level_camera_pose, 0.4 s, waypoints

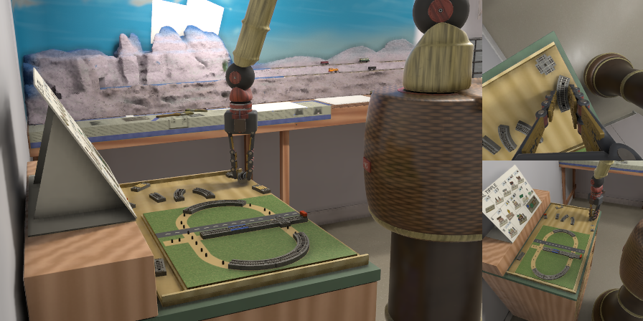R -8 425 1503, 0 100 0, 100 0 -9, 26. Base. Camera 468, -1 25 97, 100 3 0
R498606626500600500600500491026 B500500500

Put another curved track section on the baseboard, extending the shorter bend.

R492599610500600500600500492016
